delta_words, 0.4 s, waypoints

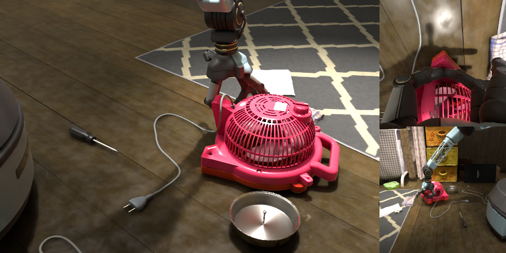R 119 625 1084, 10 99 -3, 85 -8 51, 0, tips 0 -10 157, 30 115 165, 0 12 159, -30 115 164. Camera 707, 1 53 85, 100 -1 0

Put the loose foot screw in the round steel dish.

R right 1 up 16 near 1t500502499i500501499m500496498r500500500
